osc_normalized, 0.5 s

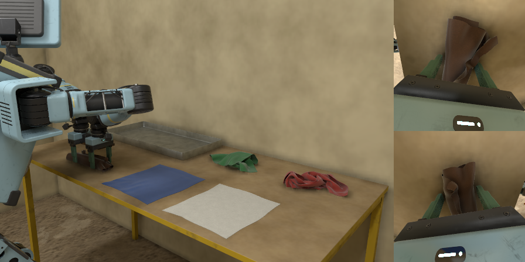R 406 -65 821, 0 -1 -100, -100 -7 0, 78. L 396 53 822, 0 -1 -100, 100 7 0, 78. Base. Camera -471 -1357 1366, 73 63 -26, 65 -76 1

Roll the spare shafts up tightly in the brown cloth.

[-0.001, -0.001, -0.037, 0.000, 0.000, 0.000, -0.41, -0.001, -0.004, -0.040, 0.000, 0.000, 0.000, -0.41, 0.000, 0.000, 0.000]
